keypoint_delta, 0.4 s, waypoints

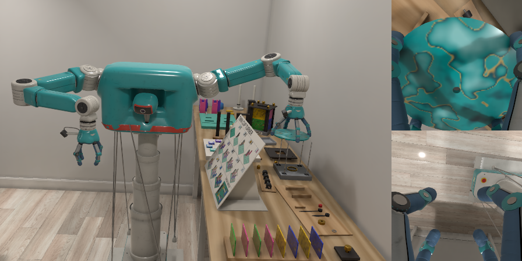R -380 539 1318, 0 100 0, 59 0 81, 67, tips 0 -40 123, 41 0 123, 0 40 123, -40 0 123. L 422 429 1447, 0 100 1, -100 0 -9, 126, tips 0 78 119, 79 0 120, 0 -78 119, -78 0 120. Base. Camera 665, 2 29 96, 100 -6 0

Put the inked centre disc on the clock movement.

R501499503498500496503500504i499500500m500500500r500500500 L501499505500500499500500499t500484505i458499508m500532508r541499508 B432493545
